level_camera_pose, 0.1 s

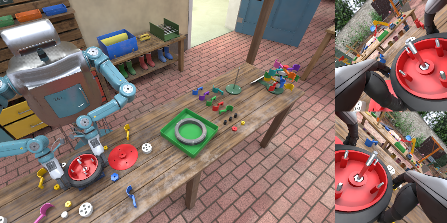R -551 874 389, -1 100 0, 55 1 -83, 79, tips 11 0 124, 22 96 125, 7 94 125. L -395 873 501, 1 100 0, -61 0 79, 80, tips 15 1 124, 23 -94 125, 6 -94 125. Base. Camera 946, -3 72 69, 100 4 0
R362719347499600500555501417079t500500500i500500500m500500500 L401718375501600500439500579080t500500500i500500500m500500500 B500500500

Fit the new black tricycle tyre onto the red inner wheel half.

R361719346499600500556501417081t504498501i502500500m500502500 L403718375501600500439501579084t507500501i501496501m500496500
